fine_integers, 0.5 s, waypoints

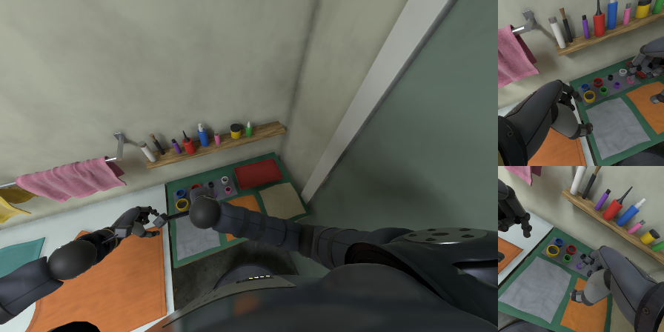R 384 102 206, -1 14 -99, 99 10 0, 33, tips 15 14 124, 15 80 125, 6 44 75, -10 40 66, -21 39 60. L 367 251 206, 4 -39 -92, -99 -11 0, 33, tips 15 -14 124, 15 -80 125, 6 -44 74, -10 -40 67, -21 -39 60. Base. Camera 122 -16 775, 58 -14 -81, -23 -97 0
38395,10234,20611,-20346,-22507,-1414,3305,1465,1377,12409,1508,7984,12491,595,4380,7451,-964,4004,6614,-2116,3883,5972,36709,25106,20629,21116,-19002,4330,3290,1524,-1370,12431,1548,-7965,12544,608,-4356,7440,-1005,-4049,6653,-2136,-3898,5980,0,0,0

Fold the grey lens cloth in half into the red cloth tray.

38070,9743,4869,-20468,-22440,-1582,3290,1472,1362,12409,1510,8002,12492,596,4381,7462,-968,4005,6619,-2097,3883,5981,36624,24164,4863,21169,-19099,4398,3311,1526,-1365,12430,1550,-7983,12546,609,-4356,7515,-1013,-4081,6644,-2104,-3893,6016,-3,0,-5
